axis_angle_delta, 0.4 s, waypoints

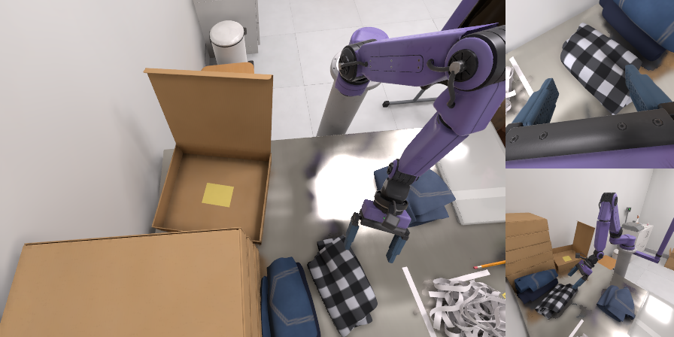R 524 -66 152, 68 -26 -68, -35 -94 0, 94. Camera 561 -314 818, -39 -5 -92, 6 100 -7

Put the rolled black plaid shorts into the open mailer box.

position: 0.4 0.7 0.1; rotation: 0.04 -0.04 1.00 1.2; gripper: 9.4
